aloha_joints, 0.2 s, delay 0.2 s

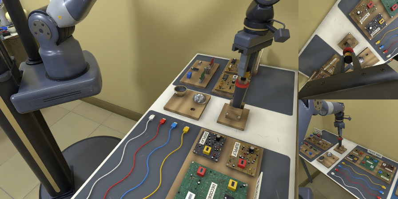R joints 34 61 43 0 76 -135, 578 -349 193, 0 0 -100, -98 -19 0, 24. Torso joints 527. Base. Camera 131 -755 515, 25 75 -61, 93 -35 -6
[0.592, 1.063, 0.744, -0.003, 1.330, -2.353, 0.21, 0.527, 0.000, 0.000, 0.000]

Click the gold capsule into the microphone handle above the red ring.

[0.591, 1.073, 0.754, -0.003, 1.309, -2.352, 0.00, 0.527, 0.000, 0.000, 0.000]
